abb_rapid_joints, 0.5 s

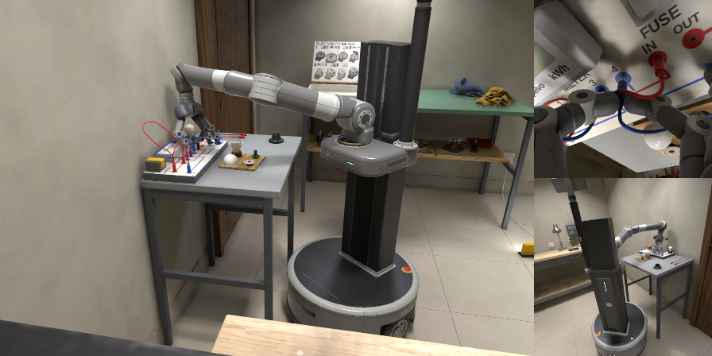R joints 11 70 -82 67 27 131 55, 551 -415 871, 4 24 -97, -100 -3 -5, 3, tips 0 -16 159, 30 95 176, 0 11 161, -30 95 176. Torso joints 607. Base. Camera 1254 1045 1396, -54 -74 -39, -80 59 -1
MoveAbsJ [11.0,70.2,-82.1,66.6,26.9,130.6,54.7], vmax, fine, tool0;
g_MoveTo 3.2;
Set_thumb [0.0,-15.8,159.2];
Set_index [30.3,94.9,176.0];
Set_middle [0.0,10.8,160.6];
Set_ring [-30.3,95.0,176.2];
Set_torso [606.9];
Set_base [0.0,0.0,0.0];

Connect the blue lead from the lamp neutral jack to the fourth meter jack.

MoveAbsJ [11.2,71.4,-82.1,65.6,26.7,130.4,55.6], vmax, fine, tool0;
g_MoveTo 0.0;
Set_thumb [0.0,4.8,144.5];
Set_middle [0.0,-19.5,138.0];
Set_ring [-30.3,95.6,176.2];
Set_base [0.2,0.0,0.0];
